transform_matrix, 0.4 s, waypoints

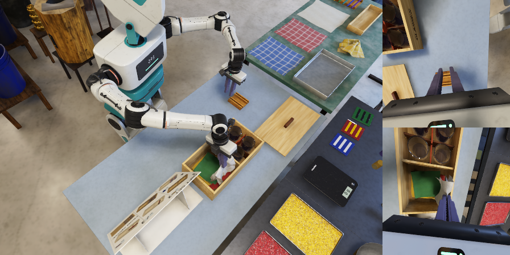R 662 -192 185, 25 -6 -97, 94 -23 26, 3. L 484 221 158, 1 0 -100, -98 21 -1, 22. Base. Camera 757 -686 1211, -26 48 -84, 85 53 4
right matrix: 0.233 0.939 0.254 0.662 0.972 -0.225 -0.059 -0.192 0.002 0.261 -0.965 0.185; gripper: 0.003
left matrix: -0.213 -0.977 0.005 0.484 -0.977 0.213 -0.002 0.221 0.001 -0.005 -1.000 0.158; gripper: 0.022
base: 0.000 0.000 0.000

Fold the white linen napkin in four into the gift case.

right matrix: 0.236 0.942 0.240 0.674 0.972 -0.229 -0.057 -0.193 0.001 0.247 -0.969 0.163; gripper: 0.000
left matrix: -0.213 -0.977 0.005 0.484 -0.977 0.213 -0.002 0.220 0.001 -0.005 -1.000 0.158
